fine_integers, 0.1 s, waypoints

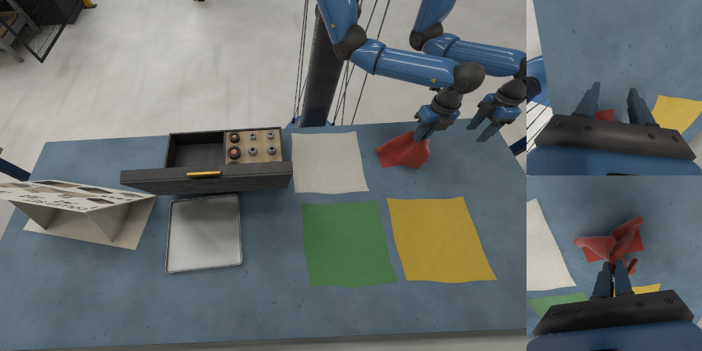R 459 169 122, 7 0 -100, 0 100 0, 10. L 451 378 107, 17 0 -99, 98 -4 17, 50. Base. Camera 896 -363 788, -46 0 -89, 8 100 -4
45866,16928,12248,-22,30672,66,983,45092,37753,10741,21687,20935,1863,4968,0,0,0

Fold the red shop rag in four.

45735,15788,15414,-7,30394,45,626,45086,37738,10775,21656,20905,1940,4968,-14,-20,1
